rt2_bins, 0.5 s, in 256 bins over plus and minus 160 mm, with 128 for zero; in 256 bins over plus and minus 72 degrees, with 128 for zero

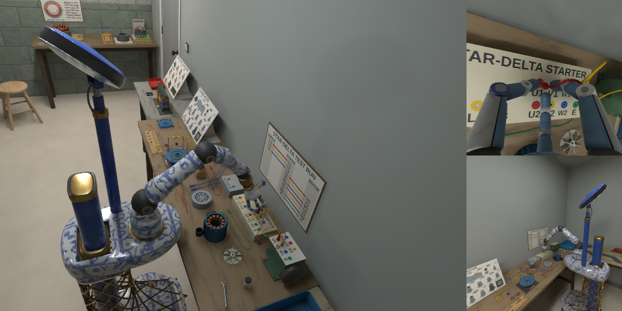R 657 14 96, 38 -26 -89, -31 -94 14, 19, tips 0 -19 144, 14 11 144, -13 10 144. Base. Camera -45 -969 1302, 37 72 -59, 92 -38 11

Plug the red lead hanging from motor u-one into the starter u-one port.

0 129 129 133 144 155 134 193 128 124 130 134 129 130 123 129 130 128 128 128
